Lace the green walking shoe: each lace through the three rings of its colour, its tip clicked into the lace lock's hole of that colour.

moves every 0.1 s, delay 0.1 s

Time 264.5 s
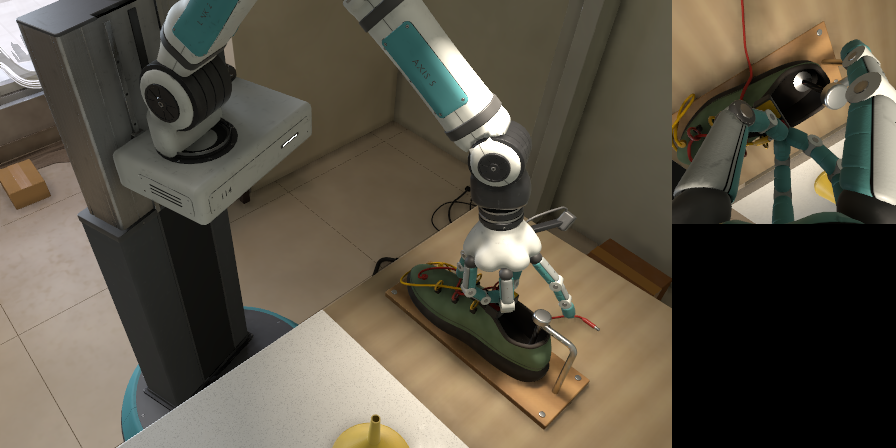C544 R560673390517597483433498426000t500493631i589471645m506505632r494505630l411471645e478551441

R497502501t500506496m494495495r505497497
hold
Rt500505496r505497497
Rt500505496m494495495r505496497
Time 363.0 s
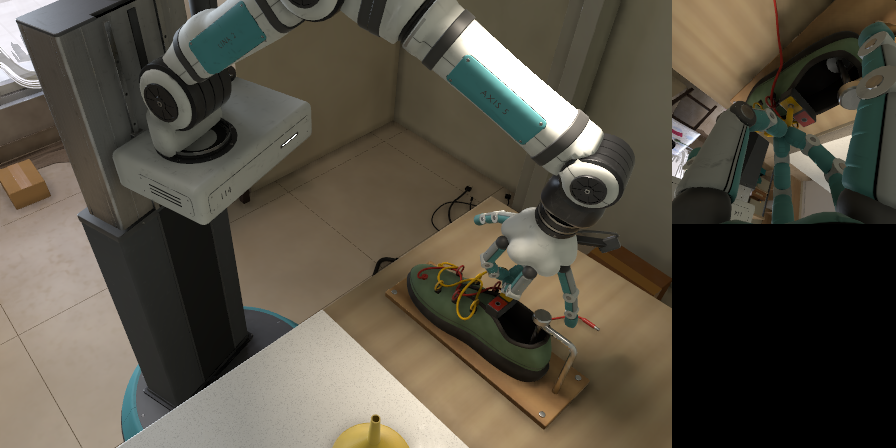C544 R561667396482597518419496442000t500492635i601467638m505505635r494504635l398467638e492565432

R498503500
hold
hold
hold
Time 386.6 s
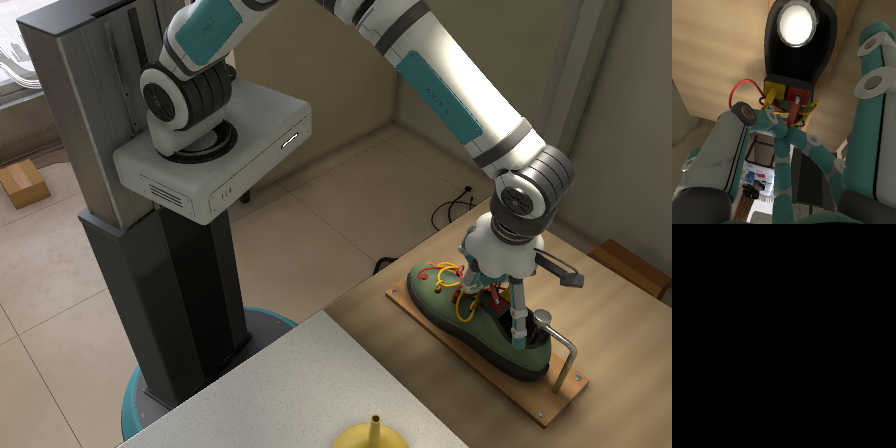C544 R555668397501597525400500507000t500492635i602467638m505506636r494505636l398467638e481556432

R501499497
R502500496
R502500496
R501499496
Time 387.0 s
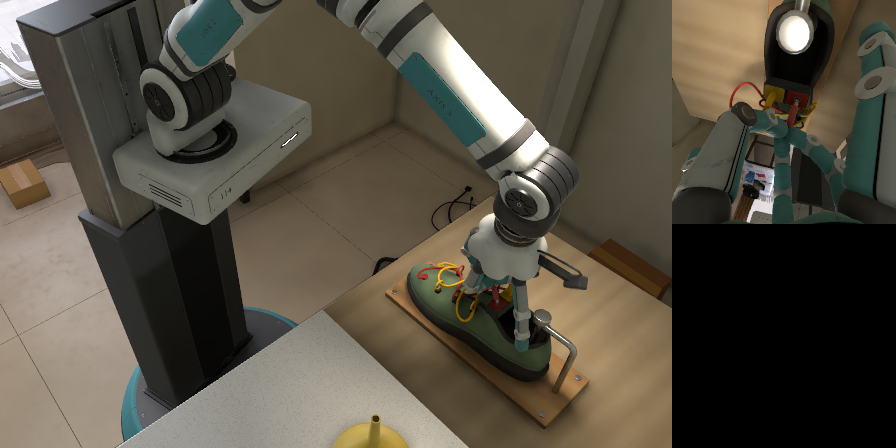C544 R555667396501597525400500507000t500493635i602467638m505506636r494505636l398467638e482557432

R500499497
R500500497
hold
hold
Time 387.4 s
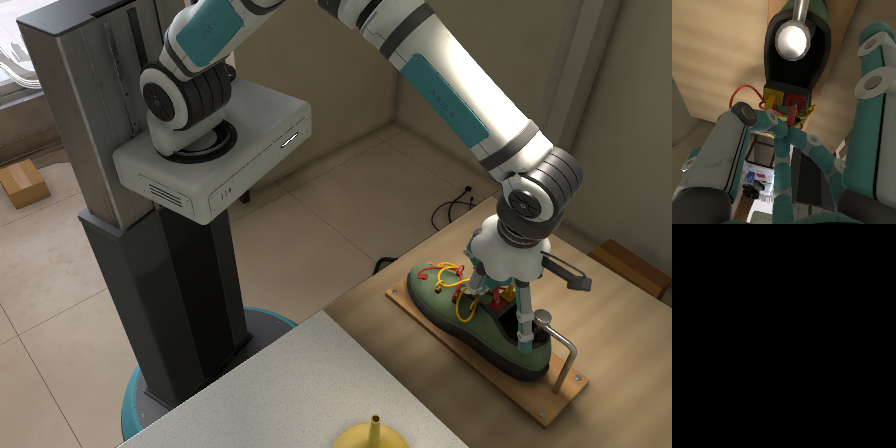C544 R556667395502597525400500507000t500493635i602467638m505506636r494505636l398467638e482557431

hold
hold
R500501498
R501500497
R501501496
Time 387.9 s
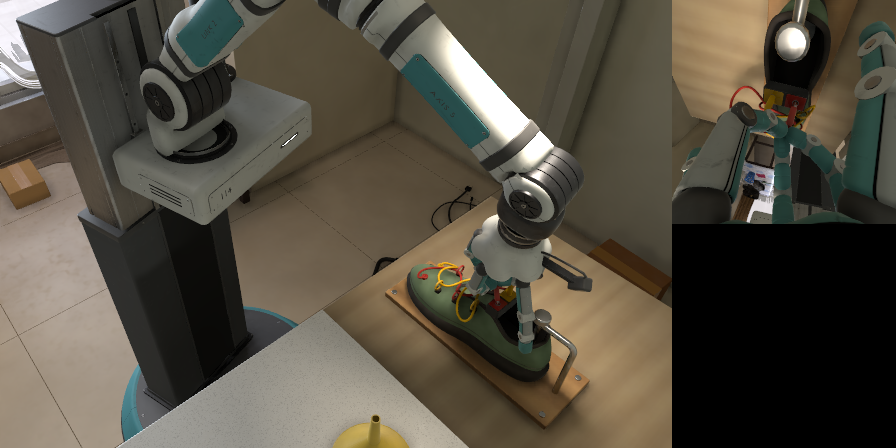C544 R556667395502597525400500507000t500493635i602467638m505506636r494505636l398467638e482558431

R501501495
R501501496
R501501496
hold
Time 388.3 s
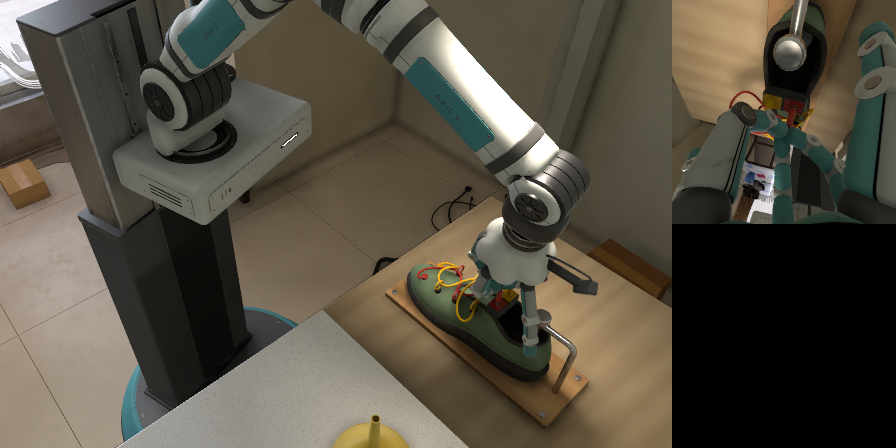C544 R557667393501597525400500507000t500493635i602467638m505506636r494505636l398467638e483559430

hold
hold
hold
hold
R499502499t500508494m495493494r507494494
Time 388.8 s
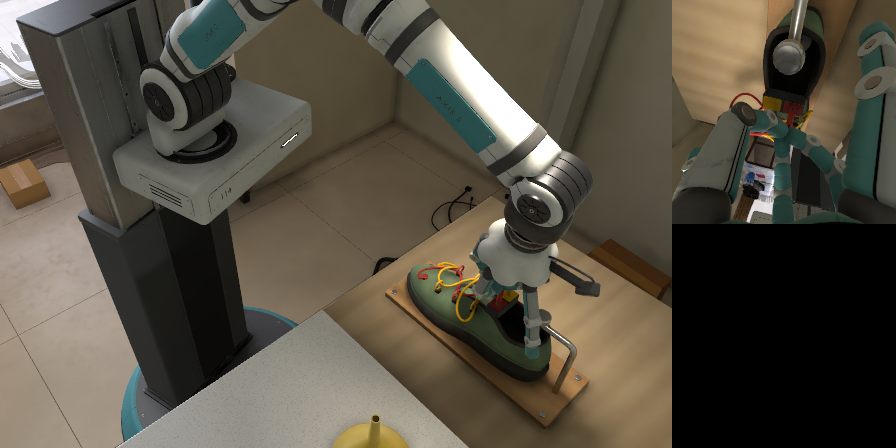C544 R558667393502597525400500507000t500493635i602467638m505507636r494505636l398467638e483559430

R500502499t500513490i498501501m492489490r509491491l502501502
R500501498t500516486i495502503m490486487r511488487l504502503
R500502498i494502504m490486486l506502504
Ri494502503l507502504
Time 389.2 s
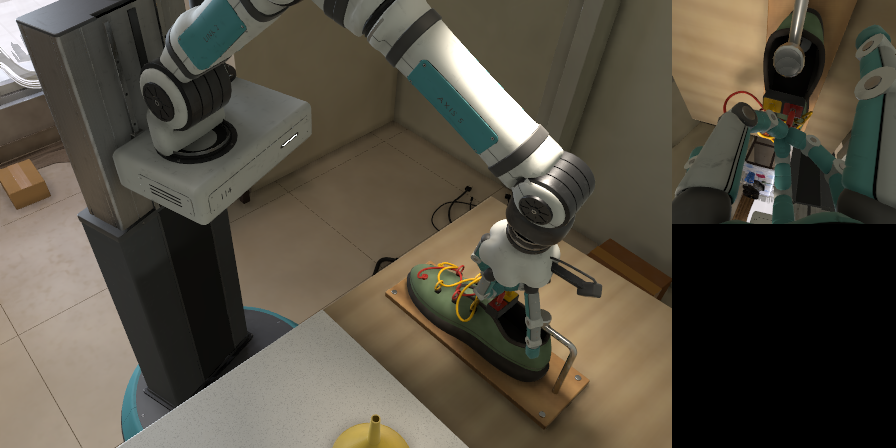C544 R558667392501597525400500507000t500493634i599468640m504506636r494505635l401468640e483559430

R498503500i494502503l507502504
R498505500i494502503l506502503
R498506500
R498507500i497501502l503501501
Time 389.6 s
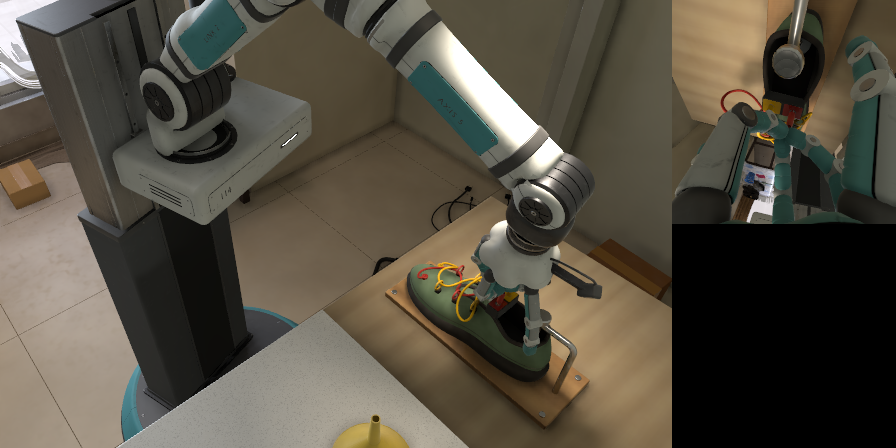C544 R558667392502597525400500507000t500494634i591470644m504506635r494505635l409470644e484560429

R498508500
R498509500m491487487
R498508500
R498508500500500500500
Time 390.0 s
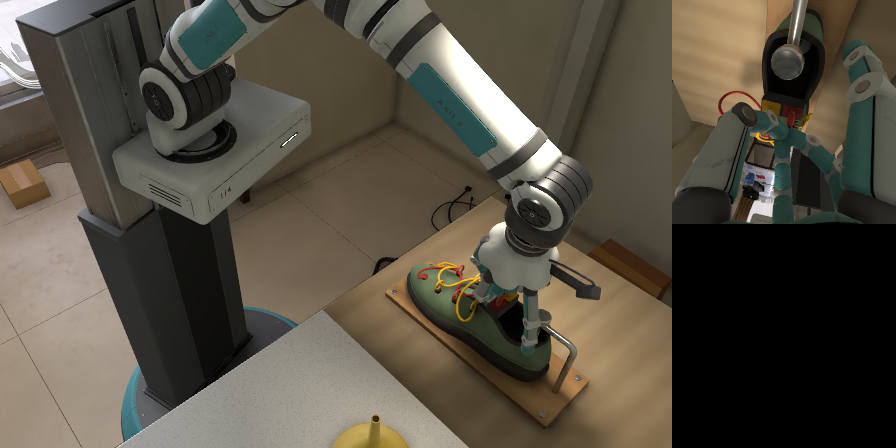C544 R558668392502597525400500507000t500494633i589471645m504506635r494505635l411471645e484560429

R498508500
hold
hold
hold
R498508501
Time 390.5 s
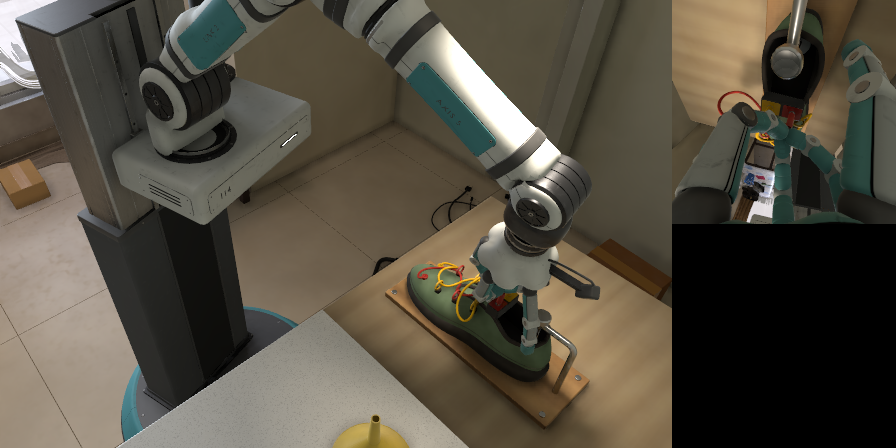C544 R558668392502597525400500507000t500494633i589471645m504506635r494506635l411471645e484560429

hold
R497509501
R497508502
R497507502
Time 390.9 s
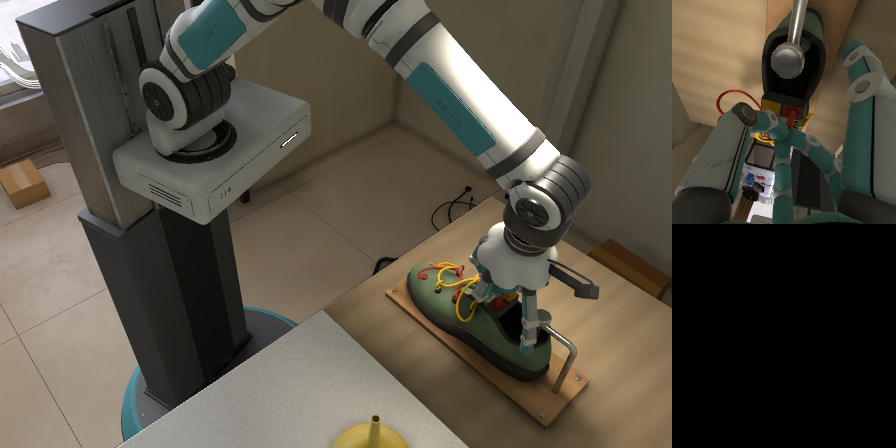C544 R558669393502597525400500507000t500494633i589471645m504506635r494506635l411471645e484560429

hold
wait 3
R498504501t500512490m492489490r510490491
R498502501t500510492i499500500m493491492r508491492l500500501
R498500501t500509494m494492494r507492494
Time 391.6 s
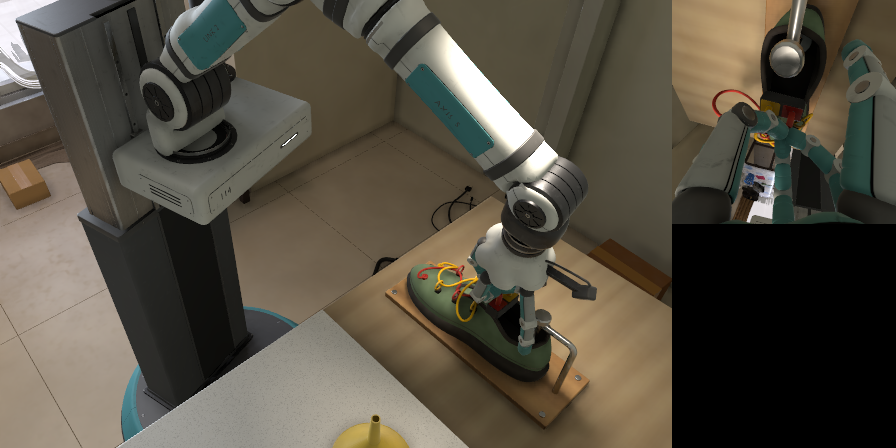C544 R558669393502597525400500507000t500494633i589471645m504506635r494506635l411471645e484559430

R498499500t500508494m495493494r507493494
R497498500t500507495m495494495r507494495
R498497501i501500500m496494495r506494495
R498496501t500507495r506495495l499500499
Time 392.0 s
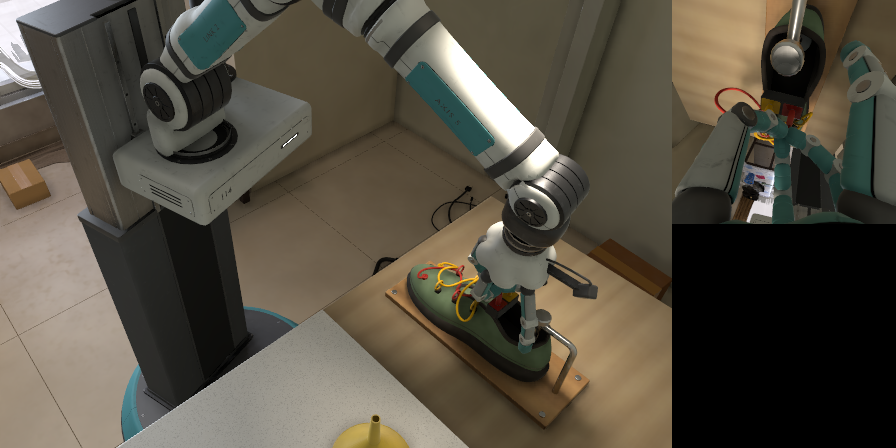C544 R558668393502597525400500507000t500493635i588471645m504506636r493505635l411471646e483559430

R498496500i502499499r506495496
Rt500506495i503499498m496495495r506496496l497499498
Ri504499498l496499498
Ri504499498l496499498
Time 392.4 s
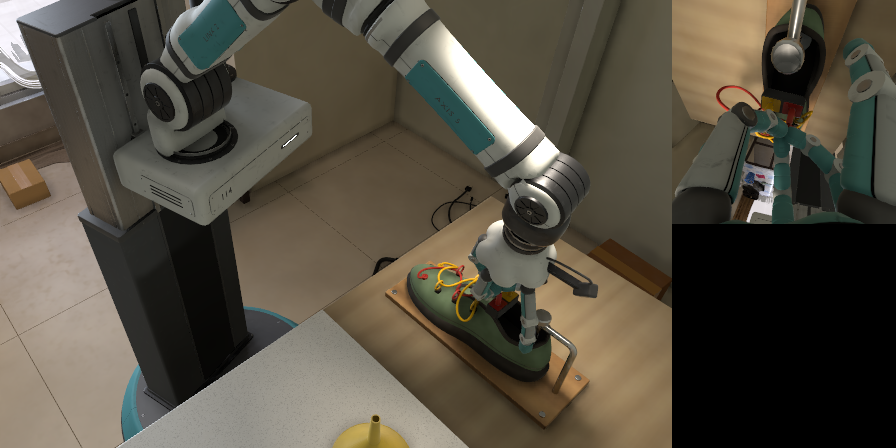C544 R557667393502597525400500507000t500493635i591470644m505506636r493505636l409470644e483559430

Ri503499499l497499498
Ri503499499l497499498
Ri502499499
Rl498499499
Ri501500499
Rt500506495l499499499
Rt500502496i505498497m498498496r504499496l495499497
Rt500496497i511496493m502503497r500505497l488496492
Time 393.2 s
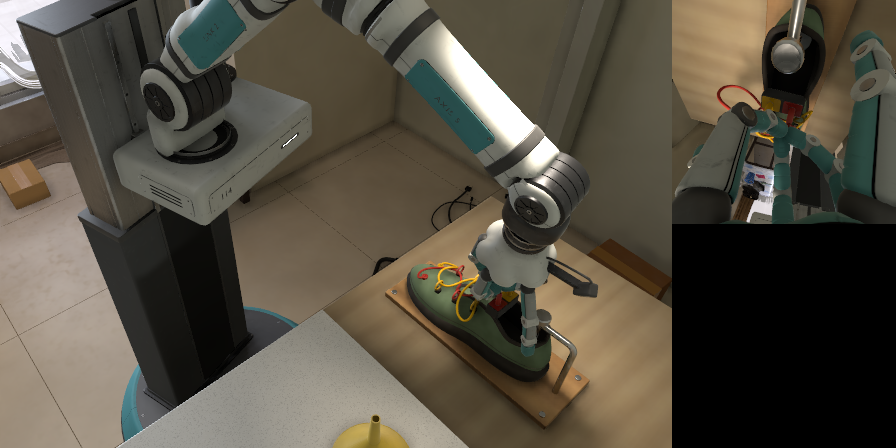C544 R557667393502597525400500507000t500493635i596469641m505506636r493505636l404469641e483559430

Rt500492497i512496491m504507497r498508497l486496490
Rt500492499i511497491m504506498r497508498l489496491
R499499500r498505500
hold
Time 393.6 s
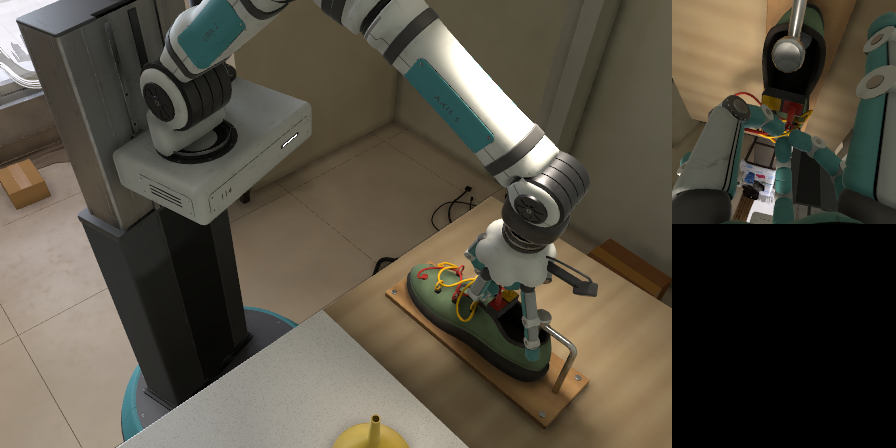C544 R557667393502597525400500507012t500486632i608465633m508511633r492511632l390464632e483559430

Ri502499498
hold
R498497499
R498493499
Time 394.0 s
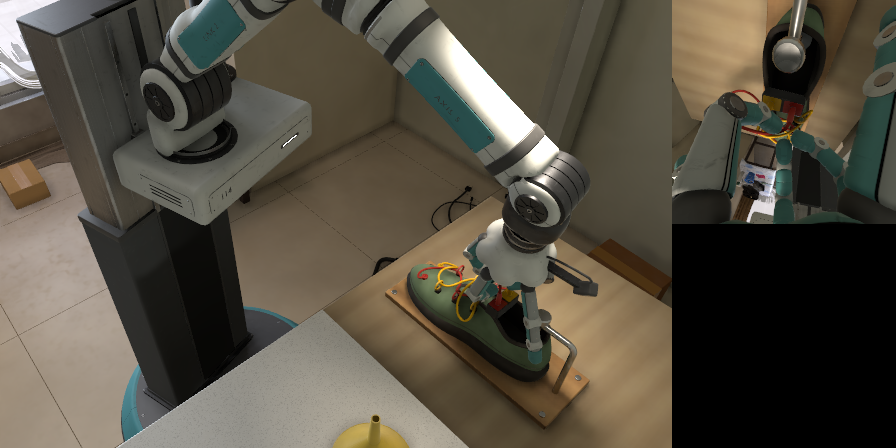C544 R557667393502597525400500507016t500484632i612464629m510513633r491513633l388463629e483559430

R499487501
R499482502
R499478504
R499476506
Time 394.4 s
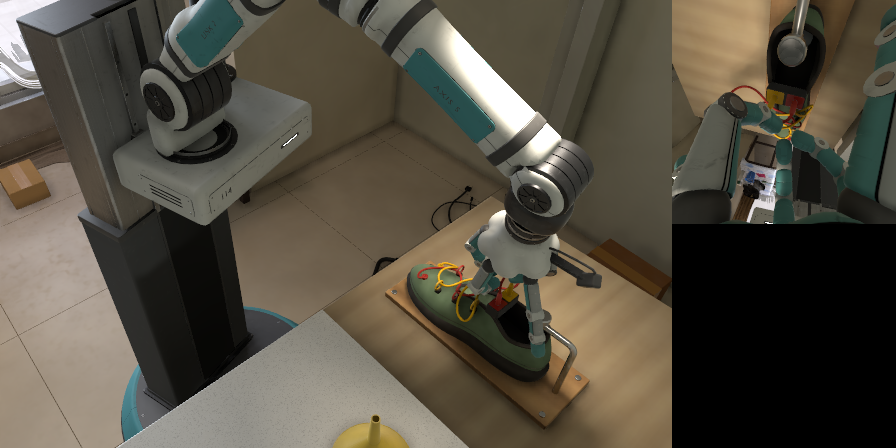C544 R557662393502597525400500507016t500484632i613463629m510513633r491513633l388463629e481557431

R499479505
R498485504
R499492502
hold
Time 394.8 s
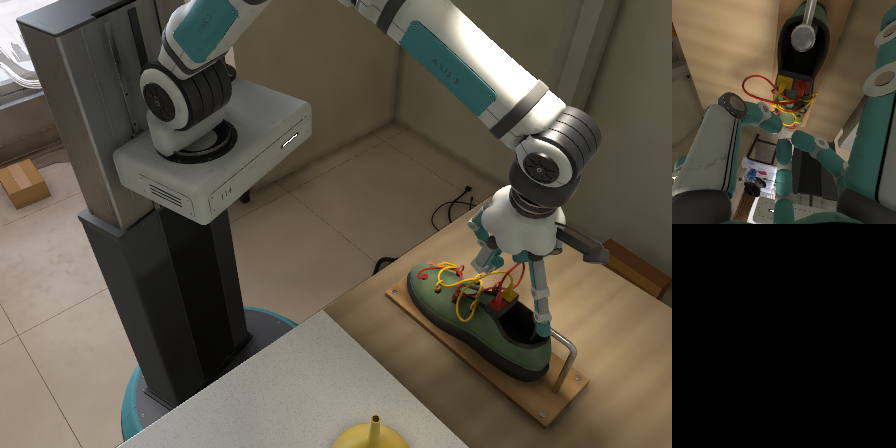C544 R557654395502597525400500507016t500484632i613463629m510513633r491513633l388463629e479554434

hold
hold
R497493501t500498500m501502500r499502500
R496485502t500495500m503505500r497505500
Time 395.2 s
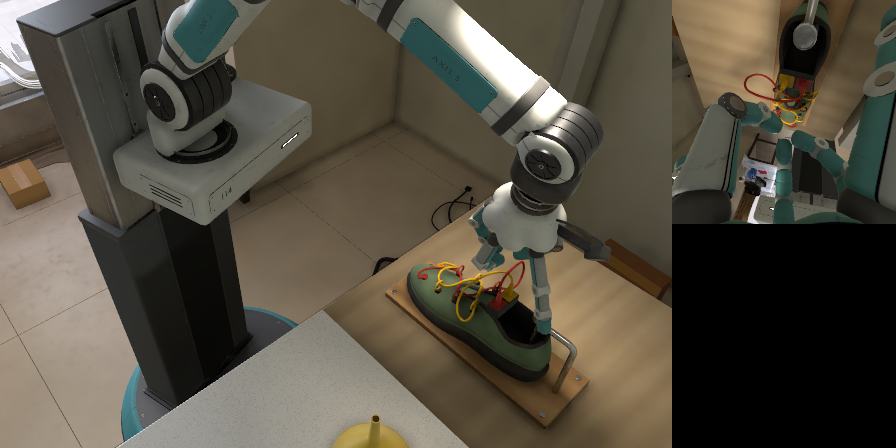C544 R558653396502597525400500507016t500484632i613463629m510513633r491513633l388463629e479554434

R494478505499498499500t500492500m505507500r495507500
R492475508499494499500t500490500m506509500r493509500
R490480510499490499500t500489500m507509500r493509500
R490488510498486498500t500489504m507510504r493509504
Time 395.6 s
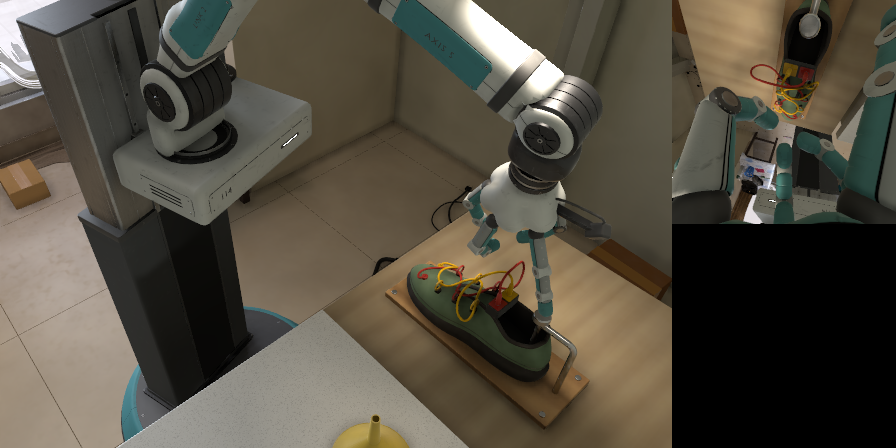C544 R556645398501597524400501503032t500475632i613463629m514519632r486519632l388463629e475550437

R490493510497483498500t500491506m506509507r494509507
R490495510497482498500
R491495511497482498500t500498503
R491495510497483498500r499501501
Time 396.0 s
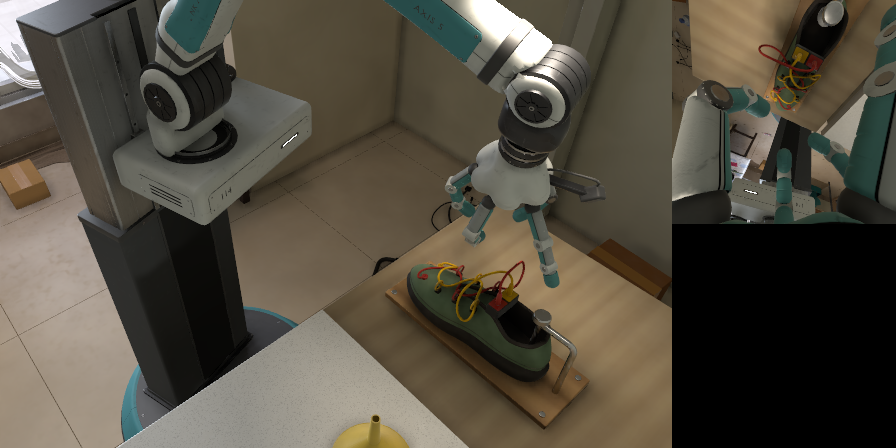C544 R552642402499598520402503479057t500463638i613463629m522530638r479530638l388463629e471547441

R490495510497483498500
R490495511497482498500
R490495511497482498500
R490495511497483498500t500499500
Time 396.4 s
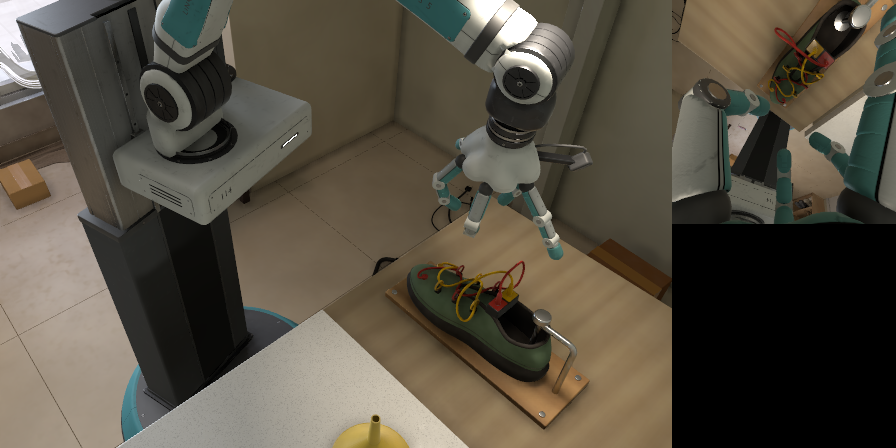C544 R548640407497599515412505453059t500463639i613463629m522531639r478531639l388463629e467544446

R489495510497483498500
R489495510497483498500
R490495510497482498500
R490495511497482498500
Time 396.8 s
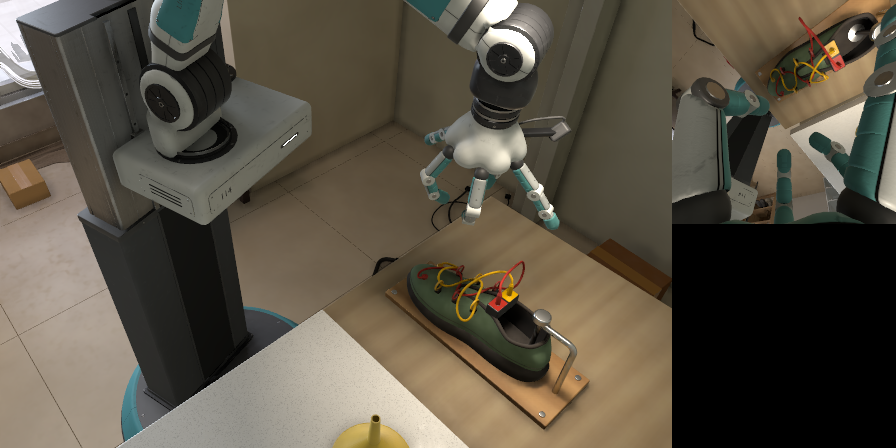C544 R544638412497600509427504431059t500462639i613463629m522531639r478531639l388463629e461541451

R490495511497483498500
R490495510497483498500
R490495510498483498500
R490496510498484498500
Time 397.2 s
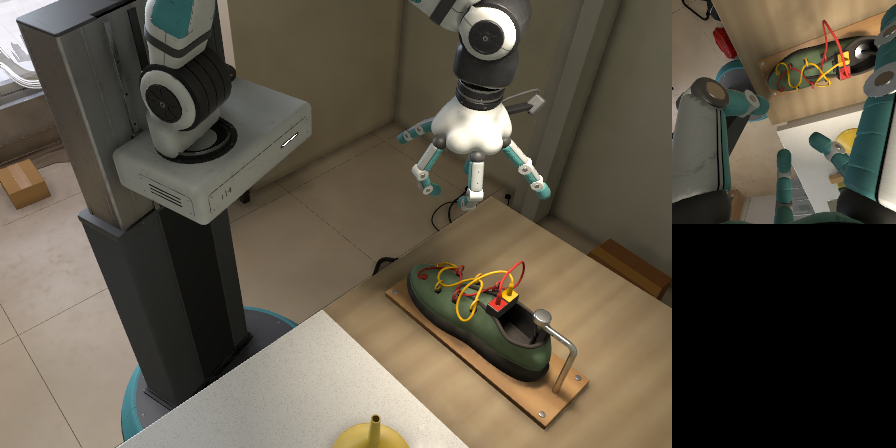C544 R541636416499600504449502414059t500462639i613463629m522531639r478531639l388463629e455539455

R492497507498488499500
R495497504499493499500
R497498502500497499500
R498499500500499500500
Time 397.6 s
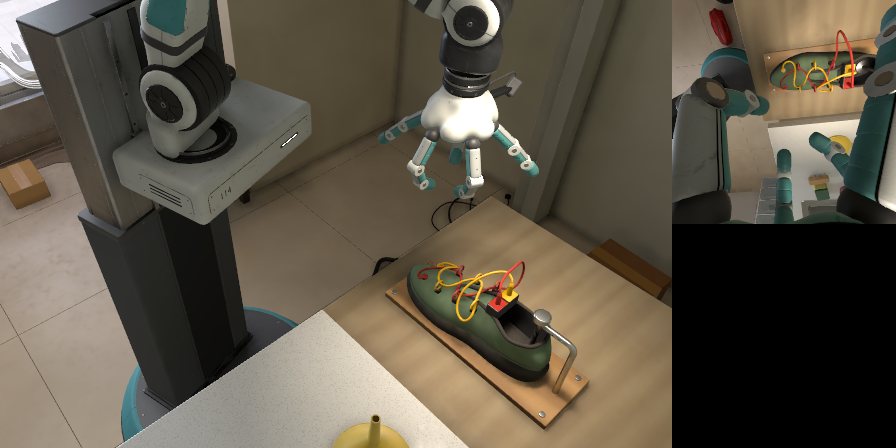C544 R538635420500600501465501406059t500462639i613463629m522531639r478531639l388463629e450537458

hold
hold
hold
hold
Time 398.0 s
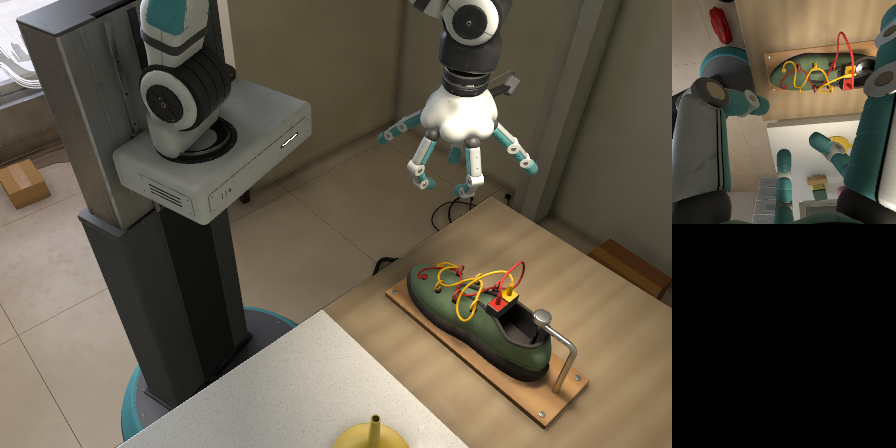C544 R538635420500600501466501406059t500462639i613463629m522531639r478531639l388463629e450537458

hold
hold
hold
hold
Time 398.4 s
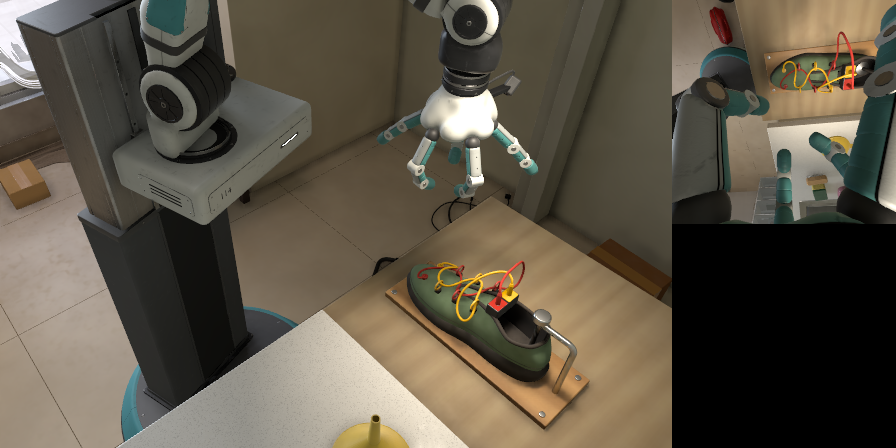C544 R538635420500600501466501406059t500462639i613463629m522531639r478531639l388463629e450537458

hold
hold
hold
hold
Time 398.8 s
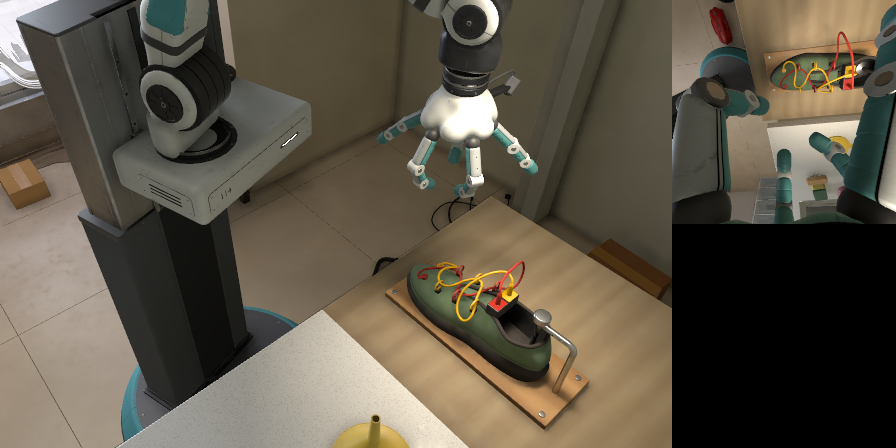C544 R538635420500600501466501406059t500462639i613463629m522531639r478531639l388463629e450537458

done
